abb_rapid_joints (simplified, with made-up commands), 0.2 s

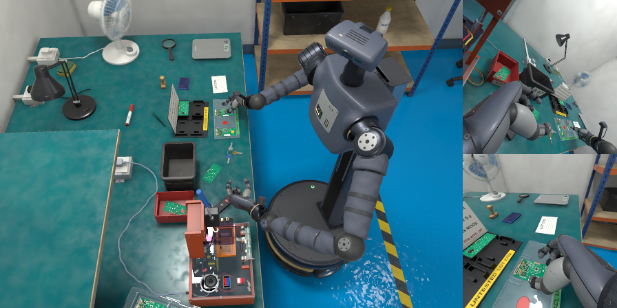R joints -32 32 3 117 -24 -75 141, 345 -483 43, 61 -17 -77, -26 -97 0, 25, tips 15 19 124, 15 75 125, 7 44 74, -10 40 66, -21 39 59. L joints 50 49 -89 98 15 19 130, 467 29 180, -27 -95 -13, -96 26 12, 27, tips 15 -17 125, 15 -76 126, 7 -44 74, -10 -40 66, -21 -39 59. Torso joints 737. Base. Camera 760 838 1542, -19 -56 -81, -95 32 0
T_ROB_R: MoveAbsJ [-31.6,31.8,2.7,117.0,-24.2,-75.4,141.2], v10, fine, tool0;
T_ROB_R: g_MoveTo 25.2;
T_ROB_R: Set_thumb [15.1,19.1,124.2];
T_ROB_R: Set_index [14.7,74.6,125.0];
T_ROB_R: Set_middle [6.6,43.8,74.4];
T_ROB_R: Set_ring [-9.9,40.3,66.1];
T_ROB_R: Set_little [-21.4,38.7,59.1];
T_ROB_L: MoveAbsJ [50.0,49.4,-89.1,98.0,15.2,19.3,130.0], v10, fine, tool0;
T_ROB_L: g_MoveTo 27.2;
T_ROB_L: Set_thumb [14.9,-17.4,124.7];
T_ROB_L: Set_index [15.1,-75.5,125.6];
T_ROB_L: Set_middle [6.6,-43.7,74.0];
T_ROB_L: Set_ring [-9.8,-40.0,66.0];
T_ROB_L: Set_little [-21.4,-39.2,59.1];
Set_torso [736.8];
Set_base [0.0,0.0,0.0];

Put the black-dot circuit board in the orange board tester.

T_ROB_R: MoveAbsJ [-32.0,32.8,3.2,119.0,-23.0,-77.1,140.7], v80, fine, tool0;
T_ROB_R: g_MoveTo 25.4;
T_ROB_R: Set_thumb [15.1,19.8,124.3];
T_ROB_R: Set_index [14.6,75.2,125.6];
T_ROB_R: Set_middle [6.6,43.8,74.5];
T_ROB_R: Set_ring [-10.0,40.4,65.7];
T_ROB_R: Set_little [-21.1,38.8,59.1];
T_ROB_L: MoveAbsJ [49.8,49.3,-89.0,97.8,15.2,19.4,129.9], v10, fine, tool0;
T_ROB_L: g_MoveTo 27.0;
T_ROB_L: Set_thumb [14.8,-17.7,124.7];
T_ROB_L: Set_index [15.0,-75.7,125.6];
T_ROB_L: Set_middle [6.6,-43.7,74.1];
T_ROB_L: Set_ring [-9.8,-39.8,66.0];
T_ROB_L: Set_little [-20.9,-39.5,58.3];
Set_torso [738.1];
Set_base [0.1,0.0,0.0];
